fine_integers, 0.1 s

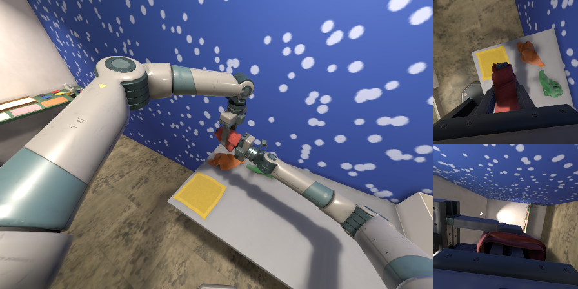R 702 22 452, 57 81 17, 8 15 -98, 10. L 672 -18 429, 9 14 -99, 81 -59 -1, 44. Base. Head 3 40. Camera 142 3 852, 76 4 -65, 5 -100 0
70163,2168,45250,-13456,4397,-4952,1002,67207,-1758,42921,-27161,-13877,-2205,4391,0,0,0,519,7008

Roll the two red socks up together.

70128,1726,45117,-13456,4416,-4912,970,67799,-760,43085,-27110,-13993,-2312,4007,-2,5,2,513,7021
